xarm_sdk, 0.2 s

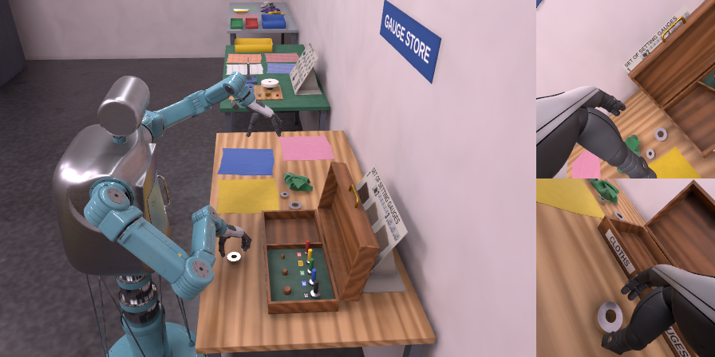R 378 -7 50, -1 0 -100, 91 41 -1, 68, tips 15 5 124, 24 89 125, 7 88 125. L 507 276 383, 0 0 -100, -100 0 0, 96, tips 15 12 123, 21 -106 124, 4 -106 125. Base. Camera 416 -1245 1143, 6 84 -53, 100 -7 0
right.set_servo_cartesian([378.3, -7.3, 49.8, -179.4, 0.0, 114.1])
right.set_gripper_position(604)
right.move_thumb(14.9, 5.3, 123.8)
right.move_index(24.2, 88.5, 125.1)
right.move_middle(6.6, 88.4, 125.1)
left.set_servo_cartesian([507.1, 276.2, 382.6, 179.9, 0.0, -89.9])
left.set_gripper_position(850)
left.move_thumb(15.2, 12.0, 123.1)
left.move_index(21.2, -105.6, 124.2)
left.move_middle(4.1, -106.2, 125.3)
base.move(0.0, 0.0, 0.0)

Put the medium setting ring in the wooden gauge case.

right.set_servo_cartesian([377.4, -7.4, 23.4, -179.5, 0.0, 114.2])
right.set_gripper_position(606)
right.move_thumb(15.0, 6.1, 123.8)
right.move_index(24.2, 88.7, 125.1)
right.move_middle(6.5, 88.6, 125.1)
left.set_servo_cartesian([507.1, 276.2, 382.7, 180.0, 0.0, -89.9])
base.move(0.1, 0.0, 0.0)
